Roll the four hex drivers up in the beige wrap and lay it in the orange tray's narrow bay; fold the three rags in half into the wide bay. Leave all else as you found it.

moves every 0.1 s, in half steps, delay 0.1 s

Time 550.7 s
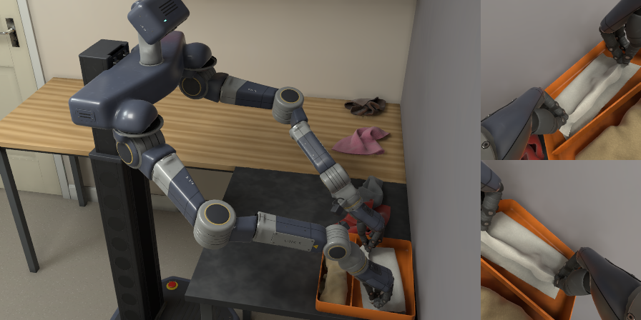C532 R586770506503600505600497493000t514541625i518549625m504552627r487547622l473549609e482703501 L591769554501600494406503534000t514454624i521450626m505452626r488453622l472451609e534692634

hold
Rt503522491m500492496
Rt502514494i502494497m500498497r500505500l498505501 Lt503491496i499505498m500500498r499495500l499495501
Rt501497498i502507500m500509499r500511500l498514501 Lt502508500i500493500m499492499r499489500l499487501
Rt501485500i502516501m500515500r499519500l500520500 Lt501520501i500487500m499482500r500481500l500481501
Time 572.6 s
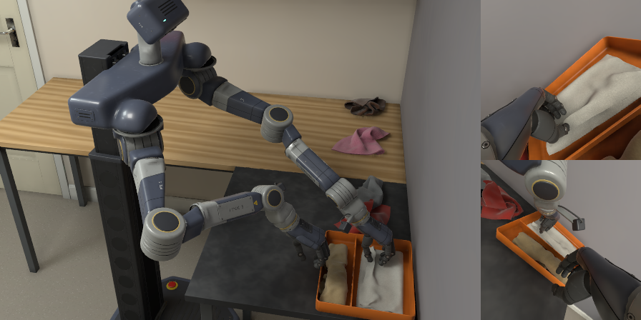C532 R545754527503600500599497488020t515530624i521565625m504565625r487565622l472567609e454694482 L596775546504600499405504531016t515469625i521438625m504438625r488437622l473435609e525698616

hold
L494502506t501505500i500496500m500496500r500496500l500496500
L492502505t501511499i500492500m500491500r500491500l500491500
L492500505t501513499
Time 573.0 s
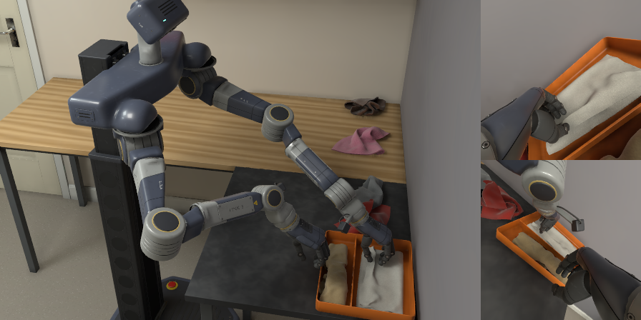C532 R545754527503600500599497488020t515530624i521565625m504565625r487565622l472567609e454694482 L596775546505600498405505531016t515468624i521437625m504437625r488436622l473434609e526698617

L490500505t500512500r500496500
L490500505m500499500l500499500
L492500505t500505501i500499500
L494500506
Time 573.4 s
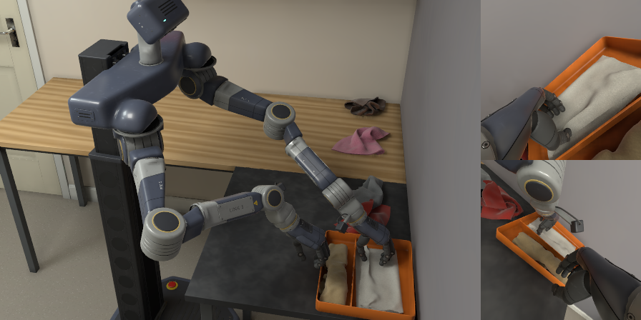C532 R545754527503600500599497488020t515530624i521565625m504565625r487565622l472567609e454694482 L595775547505600498405505531035t515480623i521430625m504429625r488429622l473427609e527697619

Lt500502501
Lt500501501
Lt500500501
L496500504t500499501
L496484504e506486500
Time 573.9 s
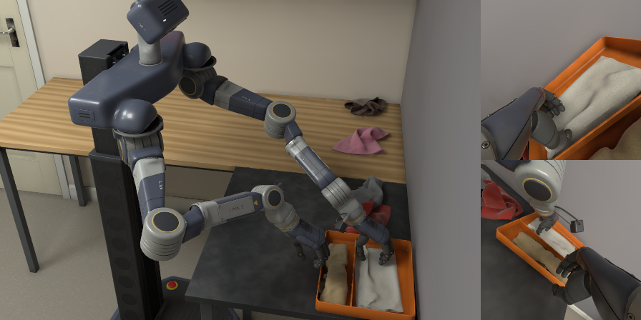C532 R544754527503600500599497488020t515530624i521565625m504565625r487565622l472567609e454694482 L594775547505600498405505531037t515481624i521429625m504429625r488429622l473427609e527697620

L498466504t499498500
L500458504
L498460504t500498499
L496466506
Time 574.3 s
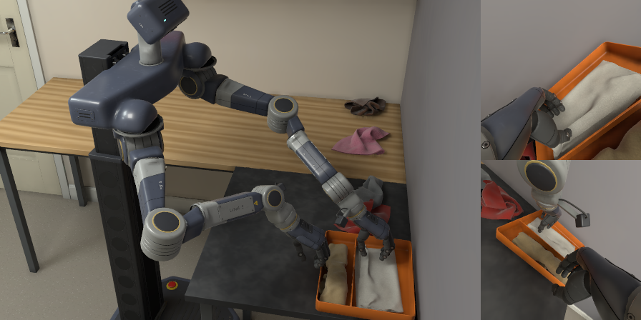C532 R545754527503600500599497488020t515530624i521565625m504565625r487565622l472567609e454694482 L594769547505600498405505531035t515479625i521429625m504429625r488429622l473427609e530693622

L493470512t500499500
L489472517500502500500
L486476525500504500500
L481478533500506500500
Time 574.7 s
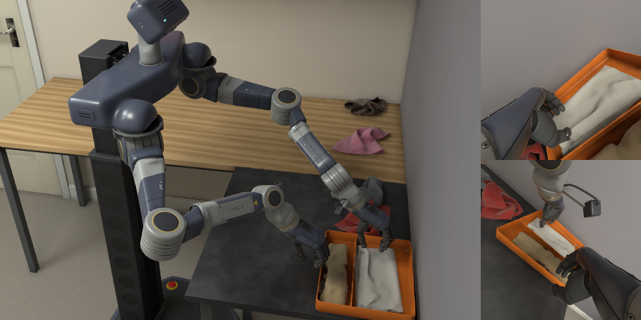C532 R545754527503600500599497488020t515530624i521565625m504565625r487565622l472567609e454694482 L593763549505600498405505531033t515478624i521429625m504429625r488429622l473427609e533688627

L479480539500506500500e516472549
L477482542500506500500
L475488540500506502500
L484494527
